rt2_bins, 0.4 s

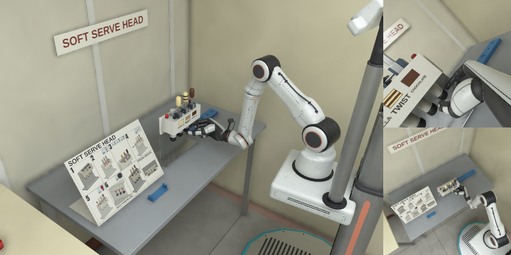R 712 -73 126, 81 57 -12, 57 -82 -1, 22, tips 22 36 177, 21 97 178, 9 62 105, -14 57 93, -30 56 84. Base. Camera -67 1296 1128, 41 -74 -53, -87 -50 1

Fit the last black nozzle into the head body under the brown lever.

0 102 110 132 128 128 128 214 128 128 128 128 128 128 128 128 128 128 128 128 128 128 128 128 128 128
